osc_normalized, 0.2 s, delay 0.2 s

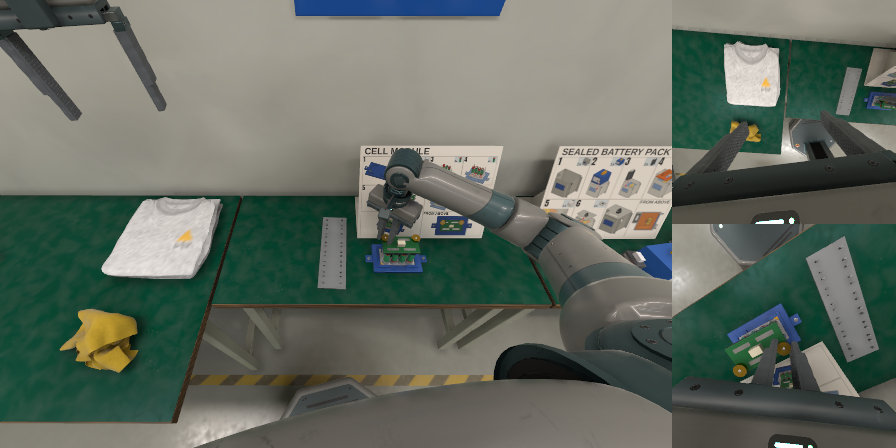R 524 -255 899, 0 0 -100, 77 64 0, 22. L 637 259 1300, 0 0 -100, 0 -100 0, 128. Base. Camera 129 -16 1534, 59 -13 -79, -22 -98 0

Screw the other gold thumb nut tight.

[0.000, 0.000, 0.000, -0.001, -0.003, -0.130, 1.00, 0.000, 0.000, 0.000, 0.000, 0.000, 0.000, -1.00, 0.000, 0.000, 0.000]
